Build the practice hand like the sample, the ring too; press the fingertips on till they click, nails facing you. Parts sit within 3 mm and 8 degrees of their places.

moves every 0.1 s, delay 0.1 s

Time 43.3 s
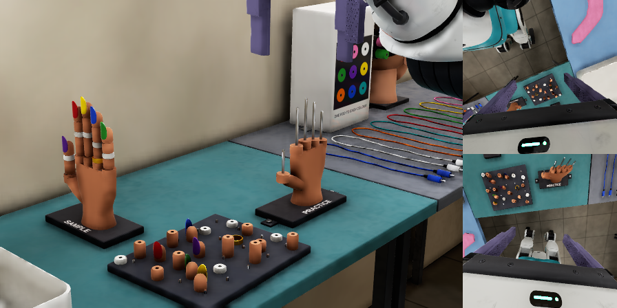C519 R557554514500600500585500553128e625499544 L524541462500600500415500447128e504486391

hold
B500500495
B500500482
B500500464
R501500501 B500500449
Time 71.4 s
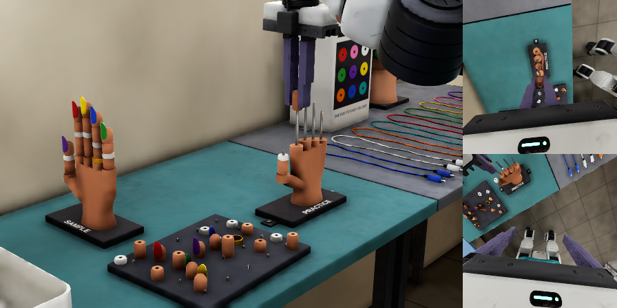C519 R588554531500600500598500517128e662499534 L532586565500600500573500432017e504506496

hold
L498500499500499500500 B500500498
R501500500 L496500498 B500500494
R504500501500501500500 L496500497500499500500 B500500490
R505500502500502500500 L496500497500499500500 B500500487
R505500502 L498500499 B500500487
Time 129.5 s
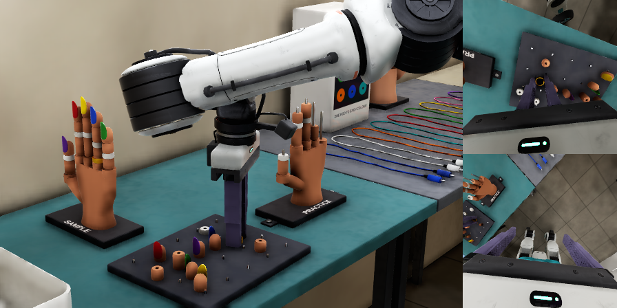C519 R613554535500600500600500490128e685499518 L504634526500600500472500404022e482554455

L500484500
L502472503
L505463508500498500500
L511458516499492500500
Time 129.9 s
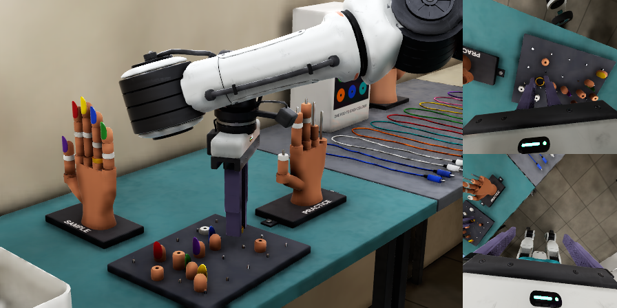C519 R613554535500600500600500490128e685499518 L505627526500600500472501404022e482554455

L517459523499485500500
L521461528500479500500
L523464531500475500500
L523465531500472499500
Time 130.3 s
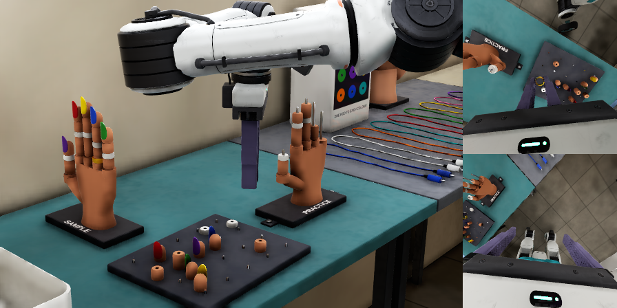C519 R613554535500600500600500490128e685499518 L511610535500600500493500400022e479541467

L523465532501470499500e513447537
L523465532501469499500e517456534
L524466533500470500500e521460533
L524466533500472500500
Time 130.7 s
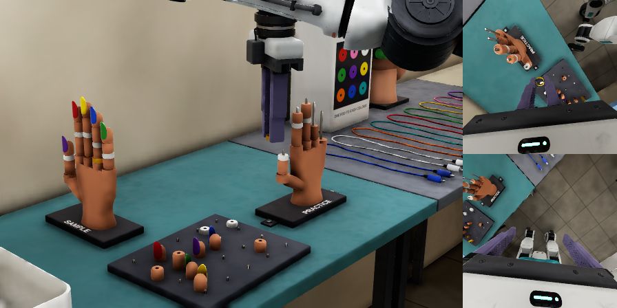C519 R613554535500600500600500490128e685499518 L522594549500600500536500407022e485516485

L525468534501474500500
L526475537501479500500
L527485537501485500500
L524498532501492499500
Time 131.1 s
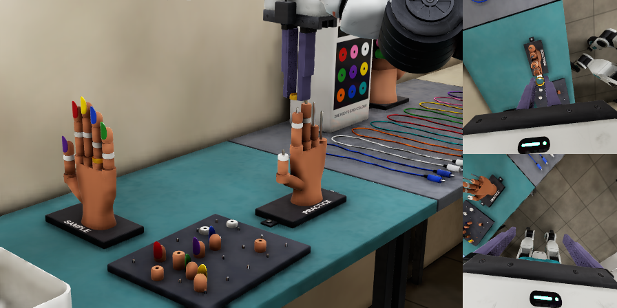C519 R613554535500600500600500490128e685499518 L533581564500600499568500427022e498501499

L517509525
L508518514
L503523505
L500525500
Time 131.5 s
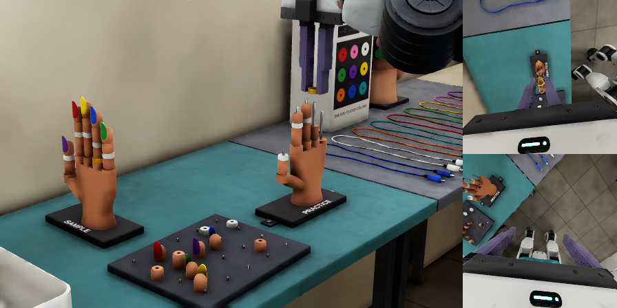C519 R613554535500600500600500490128e685499518 L541584574500600500573500432022e507500509

L500526499
L499524500e498511505
L500520500
L500514500
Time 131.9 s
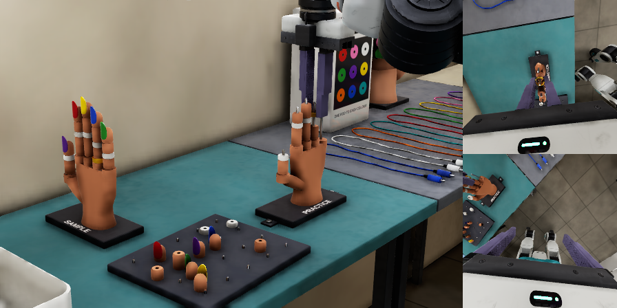C519 R613554535500600500600500490128e685499518 L541594574500600500573500432022e507504512

L500509500
L500505500
hold
hold
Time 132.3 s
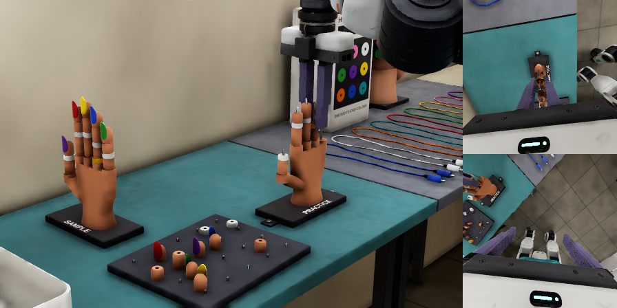C519 R613554535500600500600500490128e685499518 L541599575500600500573500432022e507505513

hold
L500505500
L500511500
L500513500
L500512500500500500512
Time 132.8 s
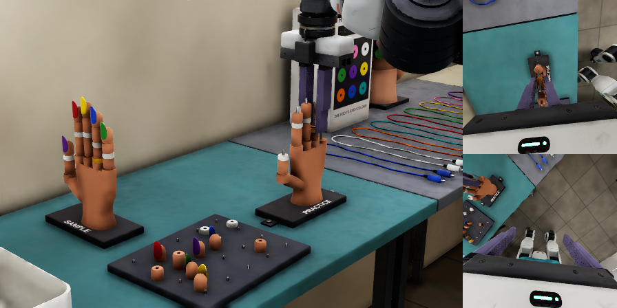C519 R613554535500600500600500490128e685499518 L541601574500600500573500432022e507506513

hold
hold
L500500500
hold
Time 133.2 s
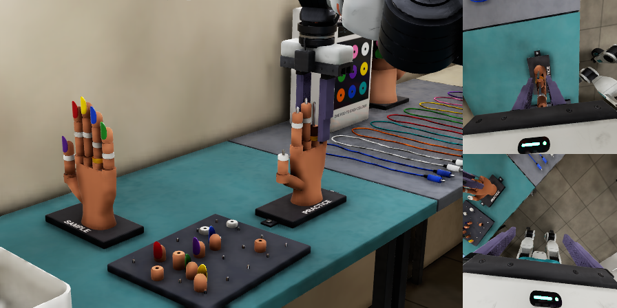C519 R613554535500600500600500490128e685499518 L541605574500600500573500432034e507507514

hold
L499492500
L500483500
L500469500
L500459499
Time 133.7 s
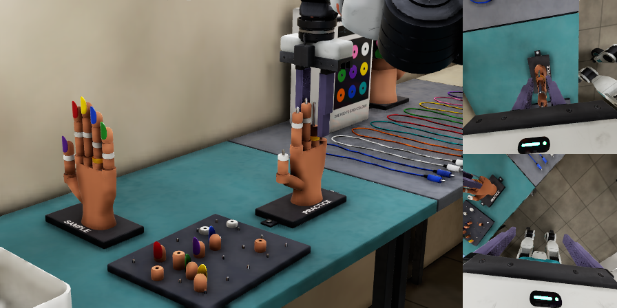C519 R613554535500600500600500490128e685499518 L541601575500600500573500432034e507506513

L498457498e497487490
L494462495e494491488
L484476487
L475490478499498501500
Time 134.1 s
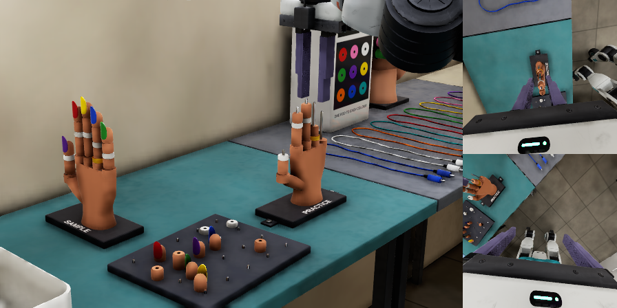C519 R613554535500600500600500490128e685499518 L540584573501600501573500432034e505500508

L466500470499492501500
L462508467500485500496
L465521468500479500500
L468532471499475500500e475529471
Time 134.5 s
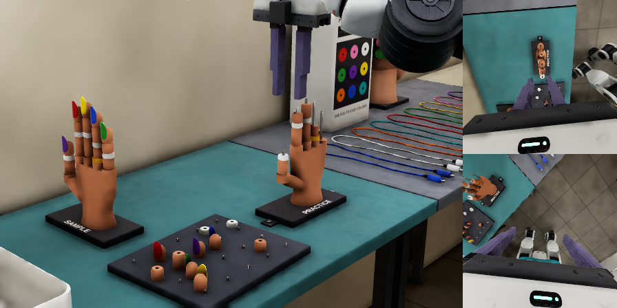C519 R613554535500600500600500490128e685499518 L526582562500600501581500441034e494503495

L472539474499473500500
L473542476499472501500
L474543477500473501500
L476543479500476500500
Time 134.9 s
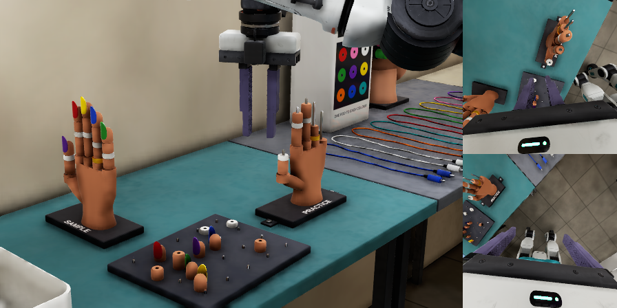C519 R613554535500600500600500490128e685499518 L513598550500600500597500477030e484517483

L479543482500481500500
L484540486500486501500
L491531491500493501500
L496521496
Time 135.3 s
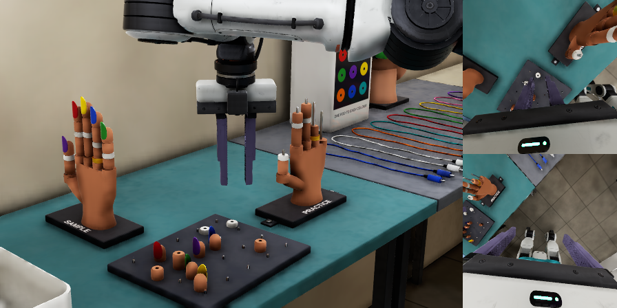C519 R613554535500600500600500490128e685499518 L504617543500600500600500507030e480531474

L498510499500500500500
hold
hold
hold
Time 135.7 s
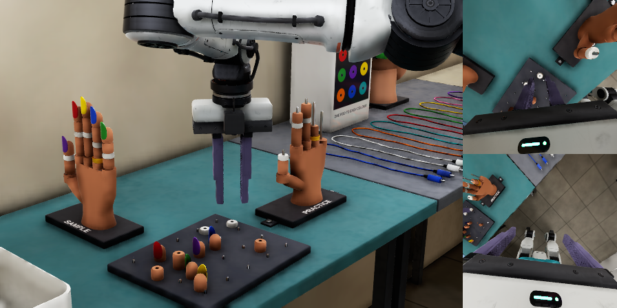C519 R613554535500600500600500490128e685499518 L503623542500600500600500509030e480531474

hold
L500506501
L500513501
L500519500e503491513
L501522499
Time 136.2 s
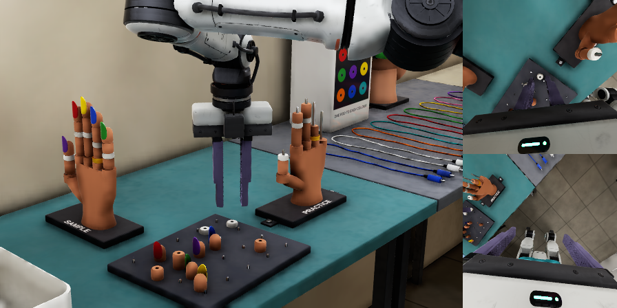C519 R613554535500600500600500490128e685499518 L503625542500600500600500509030e481529476

L500520500
L500515501
L500508500
L500503500
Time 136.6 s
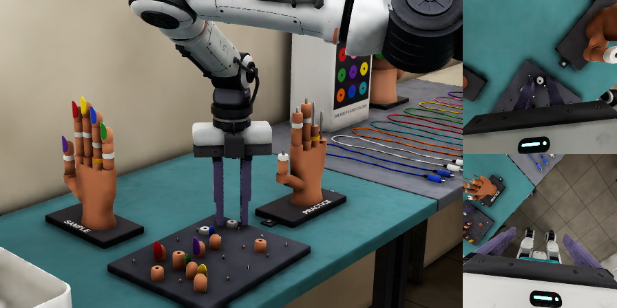C519 R613554535500600500600500490128e685499518 L503633542500600500600500508030e482526482

hold
L500500500500500500470
hold
hold
hold
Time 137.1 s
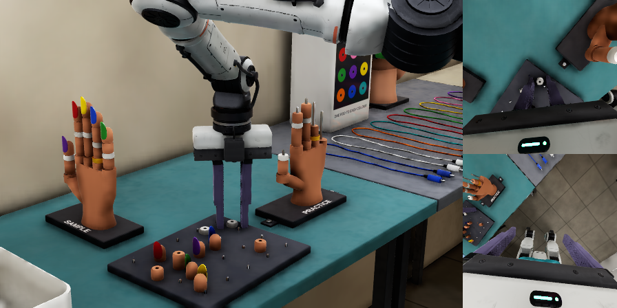C519 R613554535500600500600500490128e685499518 L503634542500600500600500509030e482526482

hold
hold
hold
hold
L500492501
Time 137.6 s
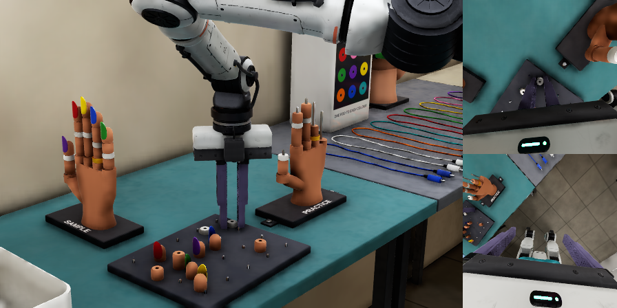C519 R613554535500600500600500490128e685499518 L503634542500600500600500509019e482526482

L501482501
L503470502
L507460505500502500500
L514454512500509500500
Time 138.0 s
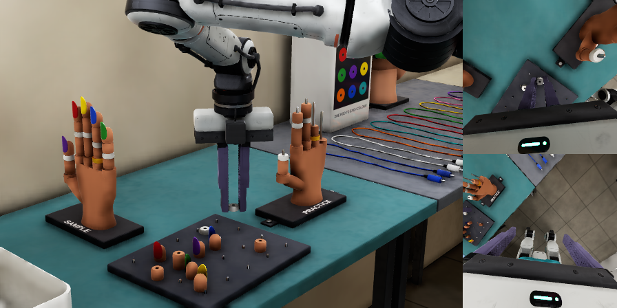C519 R613554535500600500600500490128e685499518 L504624543500600501600500508019e481527478

L520454517499516501500
L524455522499521501500e513464527
L527458523499524500500
L527459524500526499500
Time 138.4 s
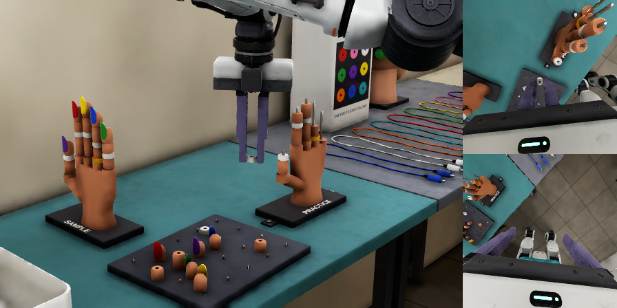C519 R613554535500600500599500490128e685499518 L513605550499600500598501483019e484518483

L527458524500527499500
L528459524500526499500
L529462526500524500500
L532470529500520500500
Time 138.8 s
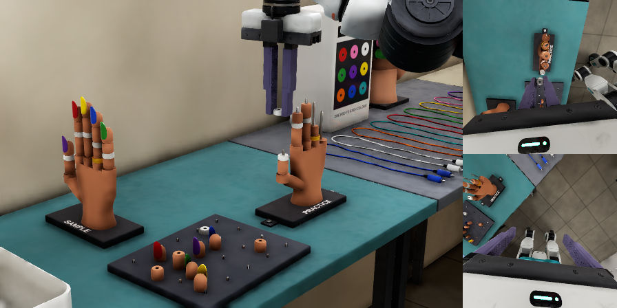C519 R613554535500600500600500490128e685499518 L525587561500600500584500446019e492505493

L534481531500514500500
L530495527501508499500
L523507521
L512515511
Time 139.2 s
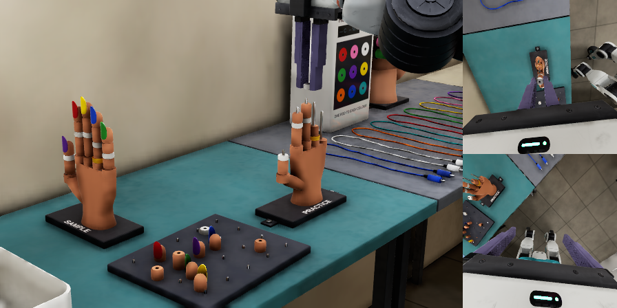C519 R613554535500600500600500490128e685499518 L540581573500600500573500431019e507498508

L504518504e501508507
L500515501e498508504
L499510500e499504502
L499505499e500501501
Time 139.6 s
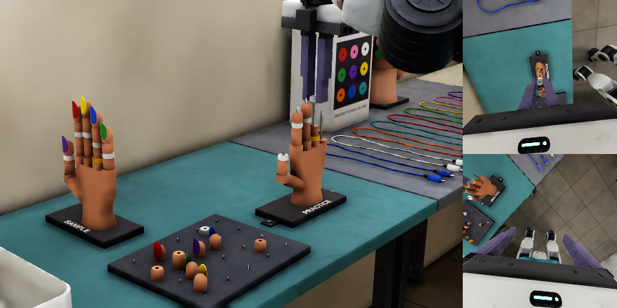C519 R613554535500600500600500490128e685499518 L541587575500600500573500432019e507500510

L500502500e500502501
hold
hold
L500505500500500500500
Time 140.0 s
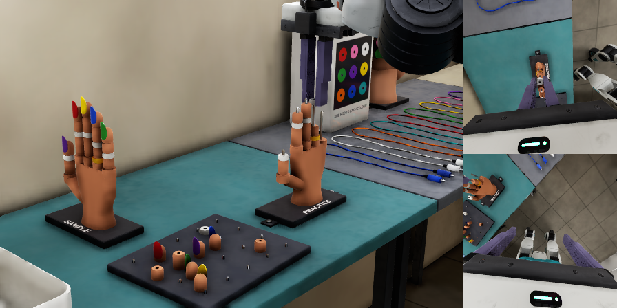C519 R613554535500600500600500490128e685499518 L541588574500600500573500432019e507501510

L500511500
L500517500
L500520500
L500519500
